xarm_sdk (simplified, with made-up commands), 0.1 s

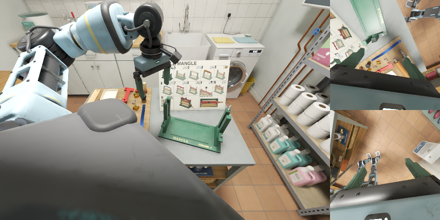R 307 -344 328, -1 0 -100, 0 -100 0, 110. L 371 355 303, 0 0 -100, -100 5 0, 110. Base. Head 45 46. Camera 124 57 577, 50 49 -72, 70 -71 0
right.set_servo_cartesian([307.0, -344.4, 327.8, -179.8, 0.5, 0.0])
right.set_gripper_position(850)
left.set_servo_cartesian([371.0, 354.6, 302.8, 180.0, -0.3, -92.8])
left.set_gripper_position(850)
base.move(0.0, 0.0, 0.0)
head.move(44.5, 45.8)

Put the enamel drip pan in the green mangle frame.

right.set_servo_cartesian([306.8, -344.4, 328.0, -179.9, 0.5, 0.0])
left.set_servo_cartesian([362.2, 403.3, 283.8, 180.1, 0.4, -75.8])
head.move(44.4, 45.8)
